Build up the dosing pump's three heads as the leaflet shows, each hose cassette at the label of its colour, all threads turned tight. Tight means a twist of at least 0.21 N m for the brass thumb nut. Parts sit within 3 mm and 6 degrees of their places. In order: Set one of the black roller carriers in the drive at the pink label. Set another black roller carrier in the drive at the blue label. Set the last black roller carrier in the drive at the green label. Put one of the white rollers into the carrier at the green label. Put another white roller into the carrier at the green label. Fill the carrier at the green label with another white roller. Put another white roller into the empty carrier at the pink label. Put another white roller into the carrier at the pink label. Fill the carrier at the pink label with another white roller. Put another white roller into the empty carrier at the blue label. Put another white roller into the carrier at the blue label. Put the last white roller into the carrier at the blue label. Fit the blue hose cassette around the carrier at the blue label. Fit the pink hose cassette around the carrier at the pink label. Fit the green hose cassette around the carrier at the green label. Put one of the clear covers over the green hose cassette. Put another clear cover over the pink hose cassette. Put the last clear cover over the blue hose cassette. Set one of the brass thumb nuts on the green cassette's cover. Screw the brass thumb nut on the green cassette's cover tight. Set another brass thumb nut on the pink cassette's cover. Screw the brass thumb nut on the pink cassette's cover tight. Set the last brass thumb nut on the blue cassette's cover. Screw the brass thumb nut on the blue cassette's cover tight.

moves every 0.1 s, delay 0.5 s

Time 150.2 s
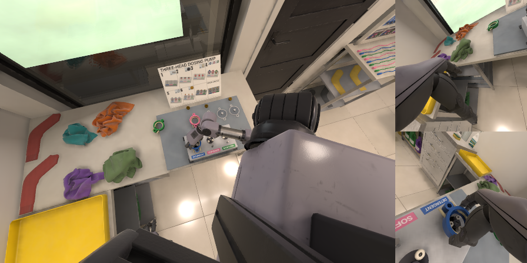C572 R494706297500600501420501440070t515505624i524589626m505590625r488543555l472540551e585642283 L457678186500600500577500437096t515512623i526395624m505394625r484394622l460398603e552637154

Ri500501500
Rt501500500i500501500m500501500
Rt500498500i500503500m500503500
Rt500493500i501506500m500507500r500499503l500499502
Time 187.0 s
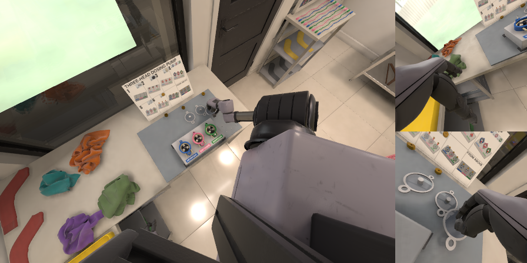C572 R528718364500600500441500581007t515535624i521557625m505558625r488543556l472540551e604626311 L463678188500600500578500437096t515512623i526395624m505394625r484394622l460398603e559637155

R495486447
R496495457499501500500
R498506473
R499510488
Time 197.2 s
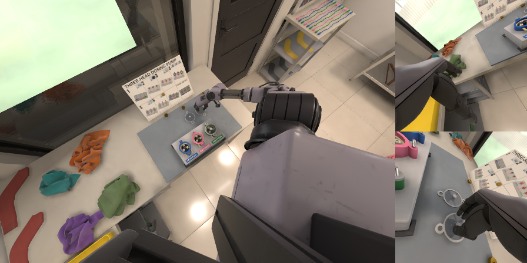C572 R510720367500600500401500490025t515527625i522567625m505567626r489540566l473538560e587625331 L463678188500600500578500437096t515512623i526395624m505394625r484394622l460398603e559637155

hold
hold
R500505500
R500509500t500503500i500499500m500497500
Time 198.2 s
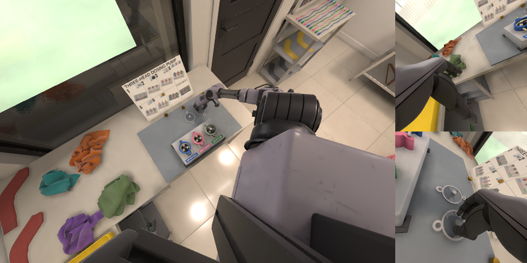C572 R509724369500600500401500490024t515528625i522567625m505566626r489540566l473538560e583628330 L463678188500600500578500437096t515512623i526395624m505394625r484394622l460398603e559637155

Rt499500500i500499500m500499500
Rt501510497i500497499m500496498r500500499l500500499
Rt502518494i499493497m500491496r500500497l500500497
Rt502520493i499491497m500490496
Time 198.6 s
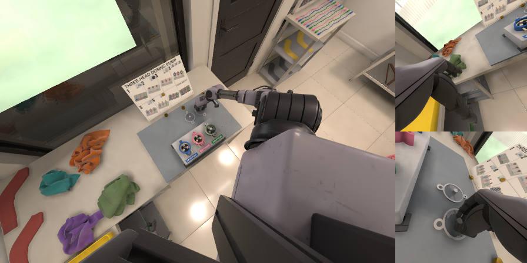C572 R510726369500600500401500490011t516534624i522561625m505559625r489540566l473538560e581629330 L463678188500600500578500437096t515512623i526395624m505394625r484394622l460398603e559637155

Rt501515495i499493498m500493497r500500497l500500497
Rr500500497
Rr500500497l500500498
Rr500500497l500500498
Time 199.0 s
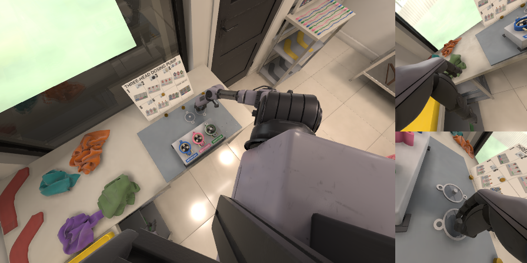C572 R509726369500600500401500490009t515534624i522559625m505557625r489540566l473538559e581629330 L463678188500600500578500437096t515512623i526395624m505394625r484394622l460398603e559637155

R500498499
R500487499r500501497l500501498
R500473498
R500461493
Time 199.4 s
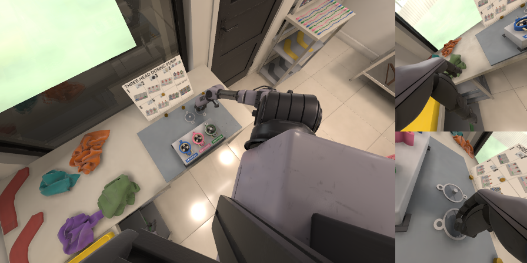C572 R509726369500600500401500490008t515535624i521558625m505557625r489540562l473538556e581629330 L463678188500600500578500437096t515512623i526395624m505394625r484394622l460398603e559637155

R499455483i499493497r500501498l500501498
R497460469500501500500t502517494i499492497m500492496
R496467458t502519493i499491496m500491495r500501499l500501499
R496478450499502500500t502521492i499490496m500490495r500501500
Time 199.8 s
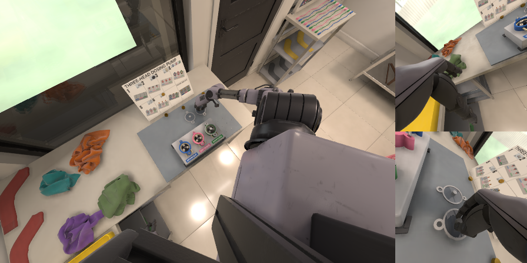C572 R509722369500600500401500490008t515535624i521559625m505557625r488541558l473538553e583628330 L463678188500600500578500437096t515512623i526395624m505394625r484394622l460398603e559637155

R496486448499503500500l500501500
R495492446499503501500
R495496446500502501500
R496498447500502500500
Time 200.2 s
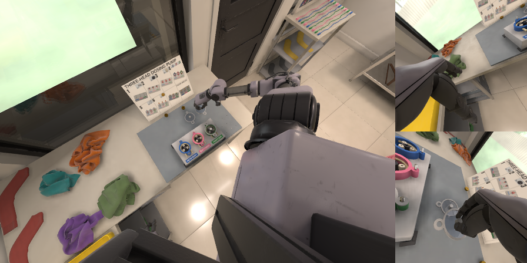C572 R509705360501600501400501490008t515535624i521559625m505557625r488542556l472539551e594614336 L463678188500600500577500437096t515512623i526395624m505394625r484394622l460398603e558637155

R496498446500503500500t502518494i499492497m500491496
R495498447500503500500t501514495i500494498m500493497
R495500451499502500500
R496502464
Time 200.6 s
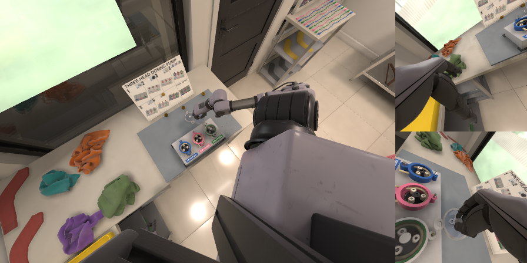C572 R507699338500600500400500494007t515535624i521558625m505557625r488543556l472540551e602617326 L463678188500600499578500437096t515512623i526395624m505394625r484394622l460398603e559637155

R498504478
R500503490500500500500
hold
R500500500
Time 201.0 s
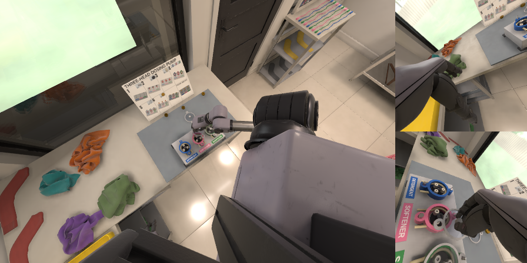C572 R505699316500600501400500498008t515535624i521559625m505557625r488543556l472540551e604631297 L463678187500600499578500437096t515512623i526395624m505394625r484394622l460398603e559637155

hold
hold
hold
R500500500501500501500
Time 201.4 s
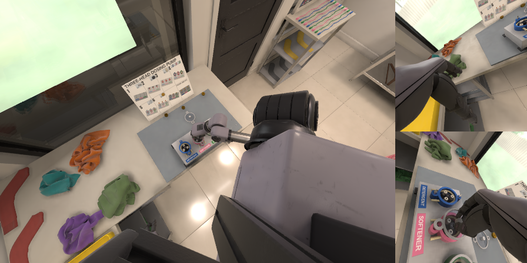C572 R504700307500600500400500498008t515535624i521559625m505557625r488543556l472540551e601636278 L463678188500600500578500437096t515512623i526395624m505394625r484394622l460398603e559637155

R501501501
R501502501
R500504501
R499505500
R500505499
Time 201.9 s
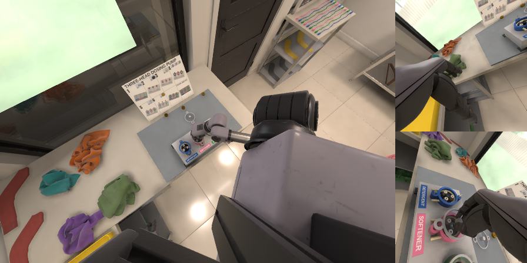C572 R504700307500600500400500498008t515535624i521559625m505557625r488543556l472540551e601636278 L463678188500600500578500437096t515512623i526395624m505394625r484394622l460398603e559637155

R501503500
hold
Rt502517494i499492497m500492496
Rt502519493i499491497m500491496
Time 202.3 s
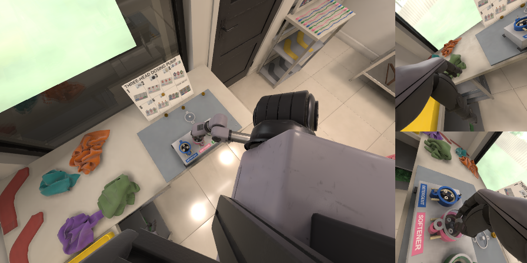C572 R505701308499600501400499498008t515535624i521559625m505557625r488543556l472540551e601636278 L463678188500600500578500437096t515512623i526395624m505394625r484394622l460398603e559637155

Rt502521492i499490496m500489495
hold
hold
R500497500
